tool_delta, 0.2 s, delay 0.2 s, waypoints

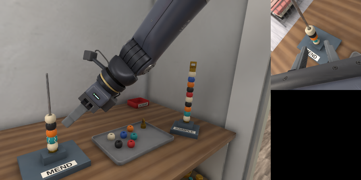R -150 177 402, -71 70 3, 4 0 100, 42. Base. Camera 314, 1 24 97, 100 -4 0

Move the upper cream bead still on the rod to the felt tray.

R535495530500500500500 B500500500
